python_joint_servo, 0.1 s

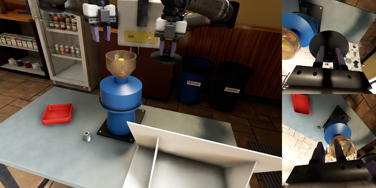R joints 108 29 -88 85 106 -102 23, 557 -132 398, -1 0 -100, -58 81 1, 30. L joints 105 23 -88 77 102 -100 46, 591 106 374, 0 0 -100, 17 99 0, 27. Torso joints 247. Camera 1156 25 552, -84 0 -54, -4 100 6
right.servo_j([1.889, 0.499, -1.529, 1.482, 1.846, -1.785, 0.400])
right.gripper.move(0.030)
left.servo_j([1.838, 0.399, -1.540, 1.341, 1.781, -1.753, 0.800])
left.gripper.move(0.027)
torso.move(0.247)

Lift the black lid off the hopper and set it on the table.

right.servo_j([1.862, 0.379, -1.542, 1.280, 1.793, -1.774, 0.234])
left.servo_j([1.796, 0.526, -1.562, 1.432, 1.747, -1.713, 0.667])
left.gripper.move(0.019)
